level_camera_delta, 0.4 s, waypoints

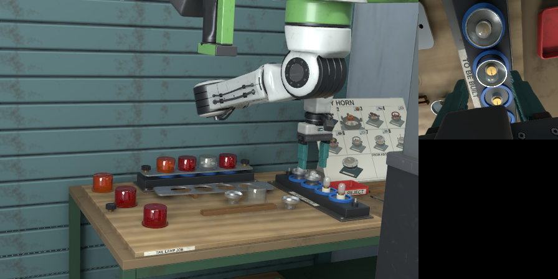R 326 400 1695, 0 100 0, 91 0 42, 61. Base. Camera 511, 1 20 98, 100 -5 0

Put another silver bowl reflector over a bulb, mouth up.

R356490435500451500503 B500500500
